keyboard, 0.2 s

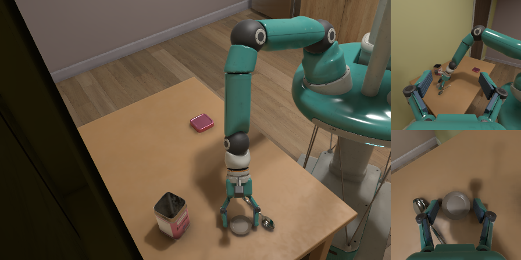R 46 873 530, -1 80 -60, -100 0 2, 74. L 393 496 594, -95 7 29, 30 7 95, 96. Camera 890, -7 68 73, 100 10 0

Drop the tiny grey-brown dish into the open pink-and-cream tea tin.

R> d1 f1 x17
